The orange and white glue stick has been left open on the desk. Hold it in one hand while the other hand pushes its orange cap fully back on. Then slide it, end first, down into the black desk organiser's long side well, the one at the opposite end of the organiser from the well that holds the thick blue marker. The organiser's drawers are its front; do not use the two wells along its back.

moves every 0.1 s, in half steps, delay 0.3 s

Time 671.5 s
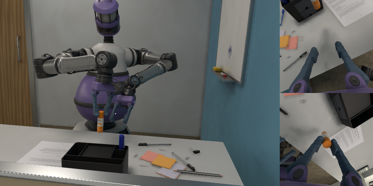C512 R462574474492599485425485436021e395532517 L478593516475573437407501537052e544529606

R479494446500464500500
R482494447500466500500
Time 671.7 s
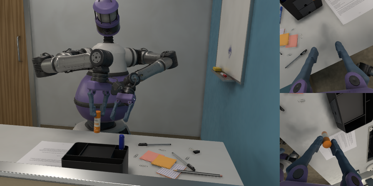C512 R460572468495599484434485427021e395531517 L478593516475574438407501537052e544529606

R482496447499466498500
R481498445497464499500
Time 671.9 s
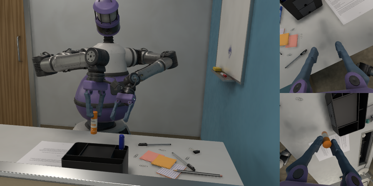C512 R458572463497599484442485420021e395531517 L478593516475574438407501537052e544529606

R479500444497464499500
R482502447500466500500
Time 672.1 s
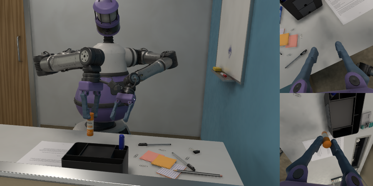C512 R456571456500599484455485412021e398530517 L478593516475574438407501537052e544529606

R485502452500470500500
R486502460498474501500
